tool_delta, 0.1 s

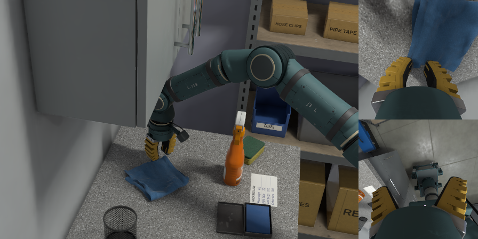R 714 810 1202, 0 100 0, 95 0 -31, 87. L -7 1008 1228, 0 100 0, -78 0 -62, 26. Camera 1058, 3 59 81, 100 -5 0

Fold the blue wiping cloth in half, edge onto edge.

R500500500 L500499503499500501498
